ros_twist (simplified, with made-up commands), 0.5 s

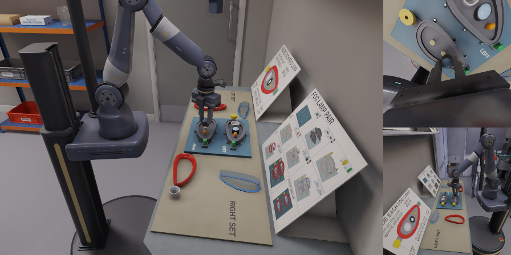R 426 -27 94, 0 -1 -100, 75 -67 1, 29. Base. Camera 307 -953 625, 6 85 -52, 100 -7 -1

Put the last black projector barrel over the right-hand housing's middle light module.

twist: {linear: {x: 0.001, y: 0.017, z: -0.024}, angular: {x: 0.00, y: 0.00, z: 0.00}}
gripper: {position: 0.020}
cmd_vel: {linear: {x: 0.000, y: 0.000}, angular: {z: 0.000}}
